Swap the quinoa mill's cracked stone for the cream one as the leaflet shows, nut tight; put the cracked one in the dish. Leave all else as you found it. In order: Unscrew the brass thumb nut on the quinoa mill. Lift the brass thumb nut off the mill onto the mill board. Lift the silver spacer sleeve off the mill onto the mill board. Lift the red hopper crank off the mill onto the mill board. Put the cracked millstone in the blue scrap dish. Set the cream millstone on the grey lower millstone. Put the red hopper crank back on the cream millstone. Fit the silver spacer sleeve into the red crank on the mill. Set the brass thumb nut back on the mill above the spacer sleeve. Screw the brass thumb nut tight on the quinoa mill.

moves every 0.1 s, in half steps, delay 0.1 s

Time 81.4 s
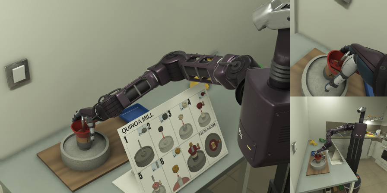C534 R442758571473596500440483578081t512480599i518591603m504589604r489591601l476585587e525700585

Rt500511504m500498501r500493501l500496502
Rt500506502i500499500m500498500r500498500l500503499
Rt500512503i500493503m500495501r500498501
Rt500520504i499488504m500491501r501497501l500502499
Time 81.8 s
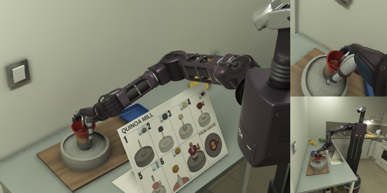C534 R442758572473596500439484578081t513490603i518592602m503587605r489584602l476581589e525700585

Rt500523504i499487504m500489501r501494501l500502499
Rt500524503i499487504m500486500l500498501
Ri499485504
Rt499524503i499484504
Rm501486500r501494501
R502498499
R502480499
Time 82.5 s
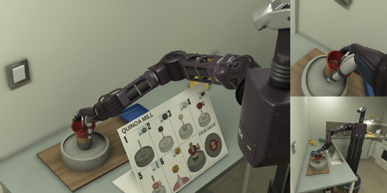C534 R442758571473596500439483578081t514493604i518590604m503586605r489584602l476581590e525700585

R502456499t497523503
R502434496
R502428496
R503426497
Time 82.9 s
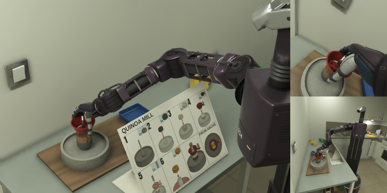C534 R442751572473596500439483578081t513492604i518590604m503585605r489583602l476580590e526697586

R503428497e502470512
R504440499503508503500e498476507
R507456502505516506500e497484503
R514476514509520511500i498487503m502488500e495474504
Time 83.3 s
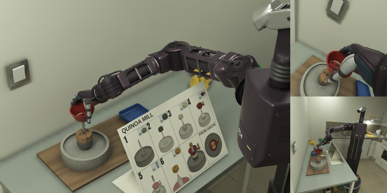C534 R442738572473596500440483578081t512492604i518589604m503585605r489583602l476580590e526692588

R523494528510522512500e496452508
R535514549510522512500e507450515
R546536569509518511500e525474521
R550558580506508508500e543498527
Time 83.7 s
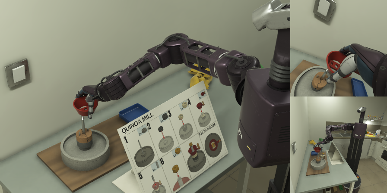C534 R445736577466593511454473585081t512492604i518589604m503585605r489583602l476580590e526684590

R545574584505496503500e547508526
R539580579500482497500e546502525
R532586574498472491500
R526586564496466488500
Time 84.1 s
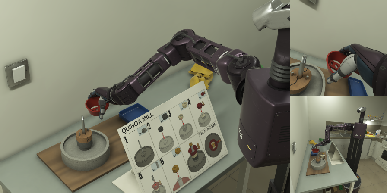C534 R453750594463592513454470584081t512492604i518589604m503585605r489583602l476580590e534685595

R522586552496462488500
R516582539493462488500
R509576526493466488500
R504564515494470489500
